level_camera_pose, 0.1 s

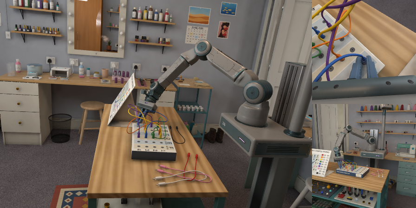R -48 510 1318, -38 75 -54, -82 0 58, 11. Base. Camera 1393, 3 29 96, 100 -9 0
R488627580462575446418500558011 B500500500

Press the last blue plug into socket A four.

R488630580462575446418500558000
